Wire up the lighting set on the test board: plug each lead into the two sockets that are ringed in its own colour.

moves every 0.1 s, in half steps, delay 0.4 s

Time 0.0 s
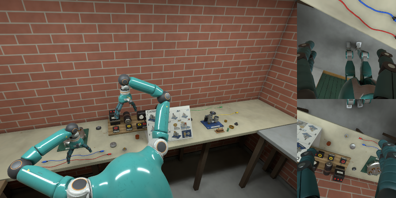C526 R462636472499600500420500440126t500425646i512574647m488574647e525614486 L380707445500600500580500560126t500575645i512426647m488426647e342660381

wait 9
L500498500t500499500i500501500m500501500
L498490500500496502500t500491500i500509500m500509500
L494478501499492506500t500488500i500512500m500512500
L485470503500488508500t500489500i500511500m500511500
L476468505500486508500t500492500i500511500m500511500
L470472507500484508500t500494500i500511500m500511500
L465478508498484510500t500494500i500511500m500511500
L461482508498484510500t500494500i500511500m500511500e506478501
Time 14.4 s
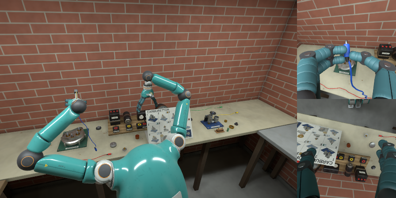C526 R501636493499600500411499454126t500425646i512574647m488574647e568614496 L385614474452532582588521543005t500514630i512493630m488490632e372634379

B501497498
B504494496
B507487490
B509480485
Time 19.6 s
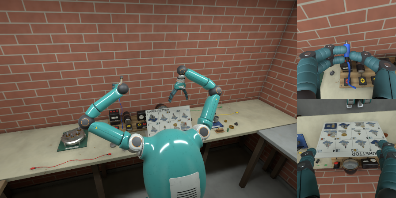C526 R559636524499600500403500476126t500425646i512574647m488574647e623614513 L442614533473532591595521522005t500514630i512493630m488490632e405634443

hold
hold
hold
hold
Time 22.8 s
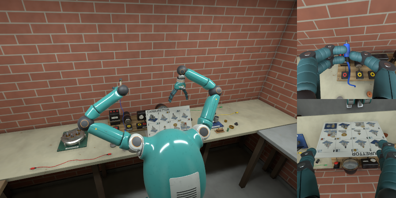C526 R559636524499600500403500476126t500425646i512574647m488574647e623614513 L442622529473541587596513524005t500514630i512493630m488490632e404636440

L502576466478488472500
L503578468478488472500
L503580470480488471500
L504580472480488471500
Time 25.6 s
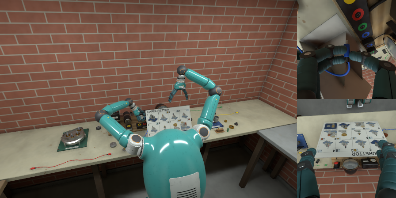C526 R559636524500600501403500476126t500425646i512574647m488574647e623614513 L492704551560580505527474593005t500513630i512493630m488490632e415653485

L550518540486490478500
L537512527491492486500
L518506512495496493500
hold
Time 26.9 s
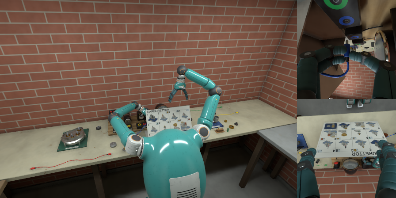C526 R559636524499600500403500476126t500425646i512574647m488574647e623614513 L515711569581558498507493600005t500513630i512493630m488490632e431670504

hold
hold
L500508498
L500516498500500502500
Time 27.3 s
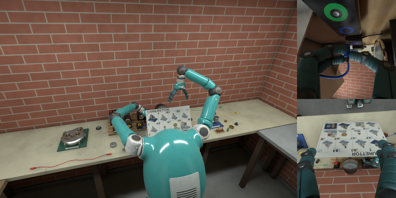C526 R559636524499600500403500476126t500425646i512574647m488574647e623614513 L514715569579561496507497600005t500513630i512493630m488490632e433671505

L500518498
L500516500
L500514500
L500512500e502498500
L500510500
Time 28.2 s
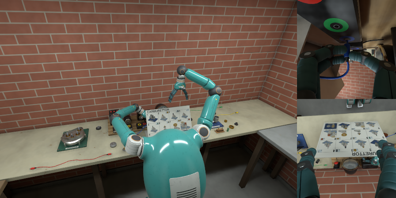C526 R559636524499600500403500476126t500425646i512574647m488574647e623614513 L514720569579561496507497600005t500513630i512493630m488490632e433673505

hold
Lt500496498i500502499m500504498
L502502502t500492496i500504498m500507496
L502504502t500488492i500508495m500511493
L502508502t500486491i500508495m500514492
L502512502
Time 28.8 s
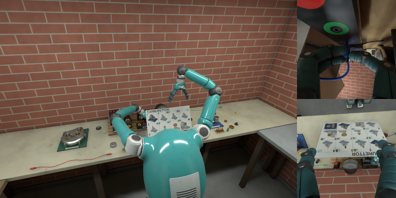C526 R559636524499600500403500476126t500425646i512574647m488574647e623614513 L514721569579561496507497600004t500513630i512493630m488490631e433673505

L499514504m500517491
L495516503i500503499m500517490
L496518499t500488493
L500520498
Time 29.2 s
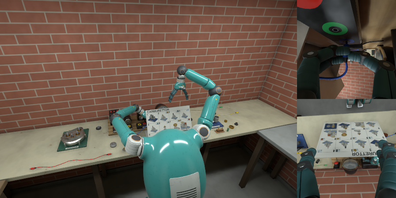C526 R559636524499600500403500476126t500425646i512574647m488574647e623614513 L515722569579561496507497600000t500511629i512500626m488488632e434673506

L502520498
L504518499
L502522500
L500524500
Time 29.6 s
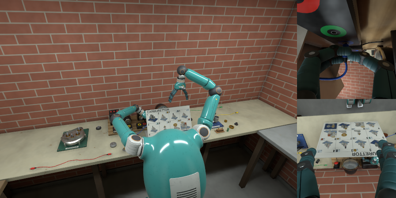C526 R559636524499600500403500476126t500425646i512574647m488574647e623614513 L514723569579561497507497600000t500510629i512501626m488488632e434674506

L500524500t500488492m500516491
hold
L500524500
hold
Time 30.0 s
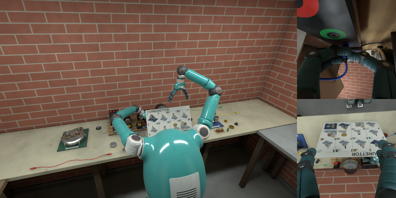C526 R559636524500600501403500476126t500425646i512574647m488574647e623614513 L515723570579561497507496600000t500510629i512501626m488488632e434675506

L500522500t500491495i500502499m500513495
L500518500t500497498i500501499m500505498
L500512500t500501500i500499500m500499500
L500506500t500502500i500498500m500498500
L500498502t500504500i500496500m500496501
L496490501t500505500i500495500m500495501
L492482500t500510501i500483503m500489500
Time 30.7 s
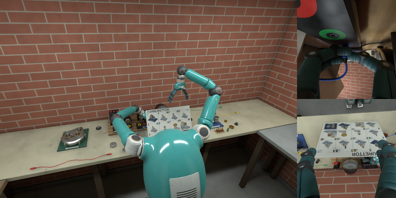C526 R559636524499600500403500476126t500425646i512574647m488574647e623614513 L515723570579561496507497600000t500511628i512501626m488488631e435675506

L487474501t500508501i500483503m500492499
L479466501i500486503m500497499
L465464500
L457466500
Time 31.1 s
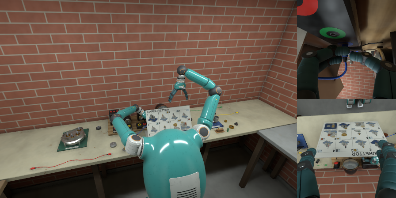C526 R559636524499600500403500476126t500425646i512574647m488574647e623614513 L514722570579562496507497600012t500517629i512494627m488482631e434673506

L471480502i500498501m500501500
L490492500
L500500500
hold
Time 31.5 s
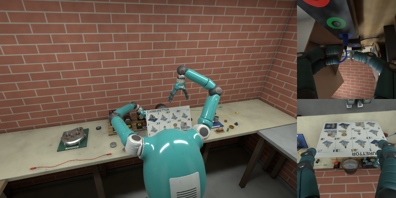C526 R559636524499600500403500476126t500425646i512574647m488574647e623614513 L508715570579562496507497600026t500522629i512481630m488478630e432670504

hold
hold
hold
hold
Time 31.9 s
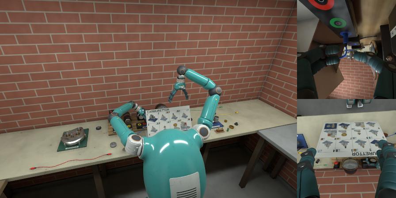C526 R559636524499600500403500476126t500425646i512574647m488574647e623614513 L506713570579562496507497600026t500522629i512479631m488479630e431669503

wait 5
R500496500t500504500i500496500m500496500 L499468504
R500494500t500512500i500488500m500488500 L498434508
R500494500 L498418508
Rt500510499i500490499m500490499 L499428506
Rt500507500i500489500m500489500 L497456505
Rt500506500i500489500m500489500
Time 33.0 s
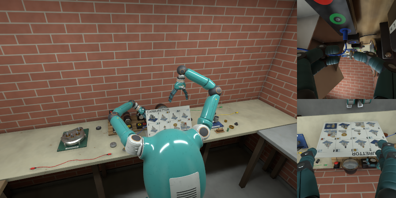C526 R559635524499600500403500476121t500430646i512568647m488568647e622614513 L506706571579561496507497600026t500522629i512479631m488479630e431666504

Rt500506500i500488500m500488500 L500500500
Rt500506500i500489498m500489498
Rt500507500i500488493m500488493
Rt500508500i500487487m500487487
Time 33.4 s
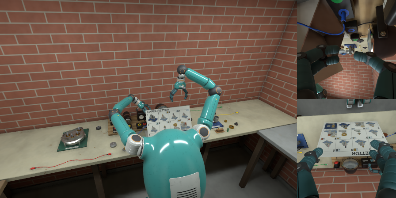C526 R559635524499600500403500476098t500441646i512556647m488556647e622614513 L505696572579562496507497600026t500522629i512479631m488479630e433662504

Rt500509498i500488486m500488486
Rt500509494i500490491m500490491
Rt500509491i500490496m500490496 B500502500
Rt500510488i500494499m500494499 B500507500
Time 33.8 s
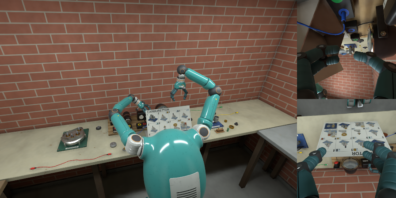C526 R559635524499600500403500476070t500450646i512537640m488537640e622614513 L505696572579562496507497600026t500522629i512479631m488479630e433662504

Rt500511489i500495499m500495499 B500513500
Rt500509493i500495500m500495500 B500518500
Rt500507497i500495500m500495500 B500522500
Rt500506499 B500526500
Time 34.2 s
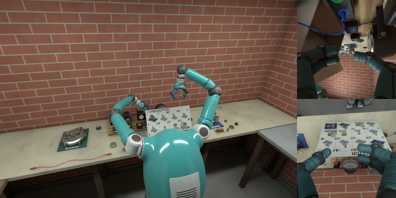C526 R559635524499600500403499476045t500463637i512525631m488525631e621614512 L505696572579562496507497600026t500522629i512479631m488479630e431662504

Rt500505500 B500529500
Rt500504500 B500532500
Rt500506498i500497498m500497498 B500535501
Rt500501500i500499500m500499500 B500537501
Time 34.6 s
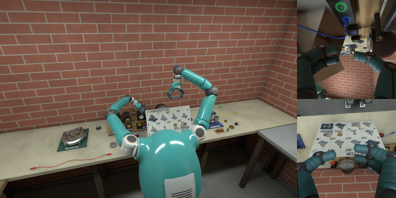C526 R550635522499600500403499476030t500473629i512520631m488520631e612614510 L495696570579562496507497600026t500522629i512479631m488479630e423662501

Rt500503499i500497499m500497499 B500537500
Rt500501501i500501501m500501501 B500536500
Rt500501501 B500535500
Ri500502501m500502501 B500533500
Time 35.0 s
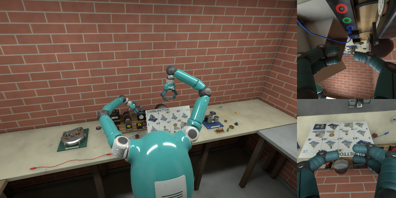C526 R535635518499600500403500476022t500479628i512518630m488518630e598614507 L481696566579562496507497600026t500522629i512479631m488479630e408662497

B500531500
B500528500
B500525500
B500520500
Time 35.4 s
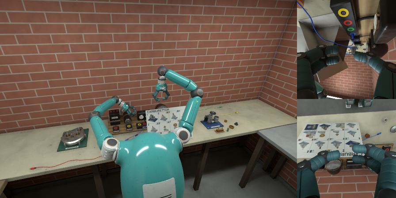C526 R520635514500600500403500476022t500480630i512519631m488519631e583614503 L466696562579562496507497600026t500522629i512479631m488479630e393662494

B500515500
B499510500
B499505500
hold
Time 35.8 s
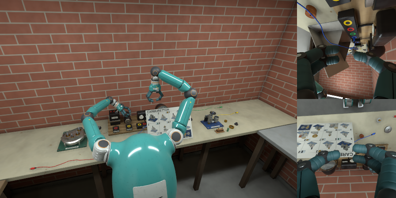C526 R509635511500600500403500476023t500479630i512519631m488519631e572614500 L455696559579561496507497600026t500522629i512479631m488479630e383662491

hold
hold
hold
hold
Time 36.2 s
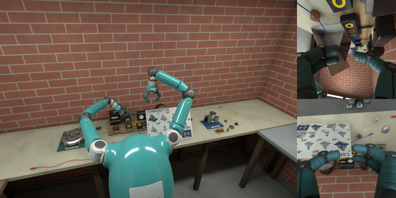C526 R507635510500600501403500476023t500479630i512519631m488519631e570614499 L452696558579561496507497600026t500522629i512479631m488479630e380662490

R478512505500508502500
R455530510497518505500
R441554515494526507500
R437572516494530509500e483522531
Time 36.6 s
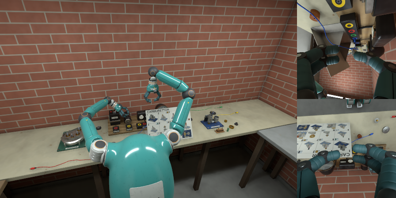C526 R507635511500600500403500476023t500479630i512519631m488519631e570614499 L453696558579562496507497600026t500522629i512479631m488479630e380662490

R439582515493532511500e486528534
R442584513493534513500e489524528
R444588512493534511500e493520523
R448590511493534511500e491520522
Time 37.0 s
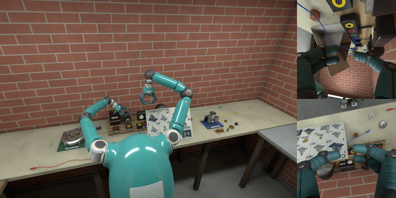C526 R495645514495600498400495493023t500479630i512519631m488519631e565616504 L453696558579562496507497600026t500522629i512479631m488479630e380662490

R450592511493534511500e493524523
R452592512493532511500e488524524
R454594512493532511500e484524523
R455594510495534511500e484524523
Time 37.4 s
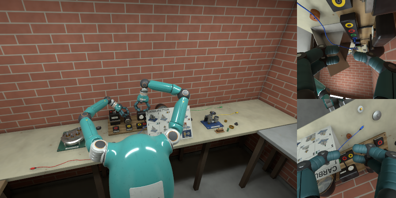C526 R483664516486599495403487519023t500480630i512519631m488519631e563621510 L453696558579562496507497600026t500522629i512479631m488479630e380662490

R457596509495534511500e480526524
R459594509493532511500e478524524
R461596509493532511500e476528525
R463598510493534511500e470528524
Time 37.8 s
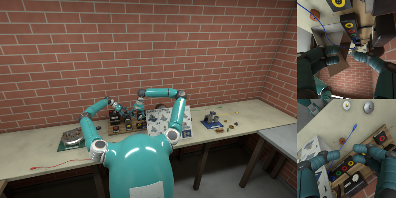C526 R474682519478597495410482540023t500480630i512519631m488519631e560624513 L453696558579562496507497600026t500522629i512479631m488479630e380662490

R467600509493534511500e468530523
R472596506495532511500e468530521
R481576504496526509500e476526517
R492554500497518505500e485518511
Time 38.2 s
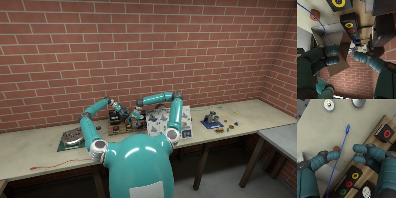C526 R464703521470595497424478561023t500480630i512519631m488519631e555630519 L453696558579562496507497600026t500522629i512479631m488479630e380661490

R498528500e491506504
hold
hold
hold
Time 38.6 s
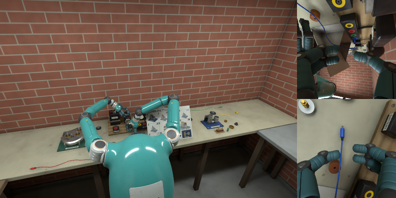C526 R459722522463593500441476577023t500480630i512519631m488519631e548637524 L453696558579562496507497600026t500522629i512479631m488479630e380662490

R500500502
hold
R491506496500502502500
R479516485
R472526479497502503500
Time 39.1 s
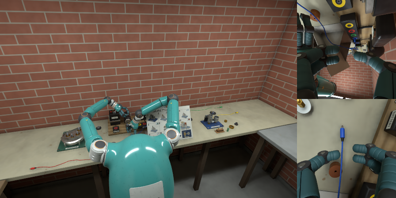C526 R459724522462593501442476578023t500480630i512519631m488519631e547637524 L453696558579562496507497600026t500522629i512479631m488479630e380662490

R472530481
R476536486499502504500
R482542488
R488538491498500502500
